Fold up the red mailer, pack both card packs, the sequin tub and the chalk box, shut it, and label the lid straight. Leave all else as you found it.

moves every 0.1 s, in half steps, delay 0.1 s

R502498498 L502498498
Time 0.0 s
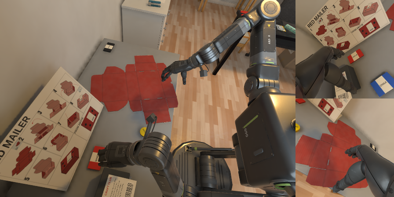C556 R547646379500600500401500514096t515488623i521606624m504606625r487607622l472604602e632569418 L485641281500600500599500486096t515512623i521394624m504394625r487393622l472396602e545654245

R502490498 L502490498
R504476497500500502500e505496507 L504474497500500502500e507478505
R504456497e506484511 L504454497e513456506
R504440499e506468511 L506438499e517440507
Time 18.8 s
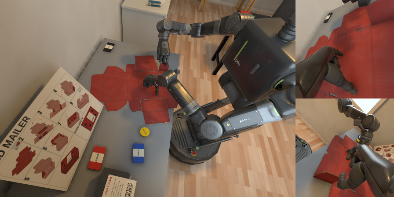C556 R537661429501598481506481402025t516519607i516575607m506543574r490541566l479539560e600637492 L520681393499600500564500423072t515512623i515394623m506457575r490460566l478461560e584647315

R391518527500520500500
R388522521502524500500 Lt506487503
R388522519502524500500
R388524519502524502500 Li500504501
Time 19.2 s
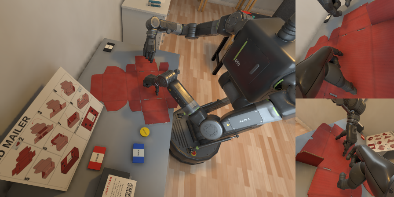C556 R516664435499598480493480402025t516519607i516575607m506543574r490541566l479539560e588637487 L520681393499600500564500423073t515513623i516394623m506457575r490460566l478461560e584647315

R390524519500524502500
R390526519500522502500
R393530516500518502500
R397538514502514502500 Lt506486504
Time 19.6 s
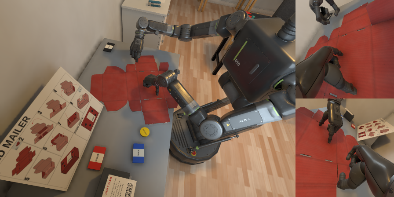C556 R495669439497598480479480404025t516519607i516575607m506543574r490541566l479539560e575636478 L520681393499600500563500423073t515513623i515394623m506457575r490460566l478461560e584647315

R416546508 Li500505502
R445552501 Li500507502
R473544499 Li500508502
R491526497 Lt506485504i500509502
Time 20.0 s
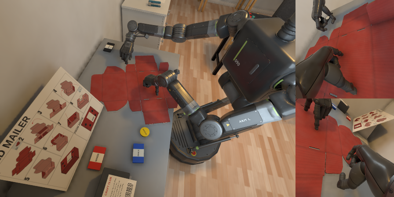C556 R480678441496598481475480405025t516519607i516575607m506543574r490541566l479539560e561631467 L520681393499600500563500423073t515513623i516394623m506457575r490460566l478461560e584647315

R498506498 Li500510503
Li500511503
Lt505484504i500513503
Li500514503
hold
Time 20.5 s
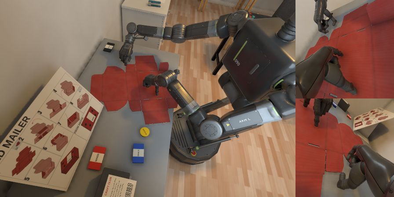C556 R480680440495598481475481405025t516519607i516575607m506543574r490541566l479539560e560631465 L520681393499600500563501423072t515514623i515396624m506457575r490460566l478461560e584647315

L505522495
R502500500 Lt505483504
hold
hold
Lt505482504
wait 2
Lt506481505
Lt505482504
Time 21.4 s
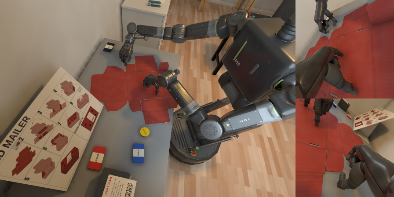C556 R480680441495598481474481405025t516519607i516575607m506543574r490541566l479539560e560631465 L520681393499600500563501423072t515513622i515396624m506457575r490460566l478461560e584647315

Lt505483504
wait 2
Lt505484504
hold
R502500498 Lt505485504
R504514497 Lt505486504
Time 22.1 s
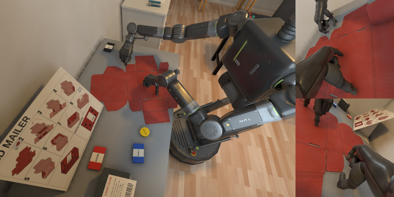C556 R480680441495598481475481405025t516519607i516575607m506543574r490541566l479539560e560631465 L520681393499600500563501423072t515514623i515396624m506457575r490460566l478461560e584647315

R508530497
R507530493
R504514489 Li501513503
R502504487
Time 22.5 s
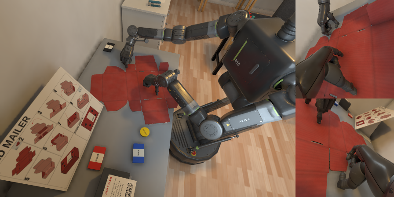C556 R481684440495598481474481405025t516519606i516575607m506543574r490541566l479539560e561632465 L520681393499600501563501423072t515514622i515396624m506457575r490460566l478461560e584647315

R504502487
R502496489 Lt505485504
R503488493
R501476492t501500500
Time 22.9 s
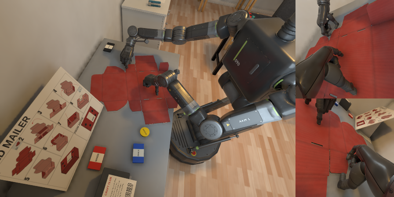C556 R481684439495598482474481405026t515518607i516575607m506543574r490541566l479539560e562633465 L520681393499600501563501423072t515514622i515396624m506457575r490460566l478461560e584647315

R502464489 Lt505484504
R504458485
R503460483t502501499
R500492500
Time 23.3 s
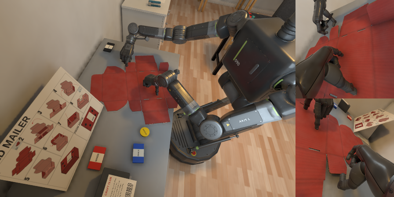C556 R481677437495598482475481405026t515517607i516575607m506543574r490541566l479539560e562633466 L520681393499600501563501423072t515514622i515396624m506457575r490460566l478461560e584647315

R496528523t502502498
R495550529t501501499 Lt505485504
R497544519
R501528494t499499501 Lt505486503
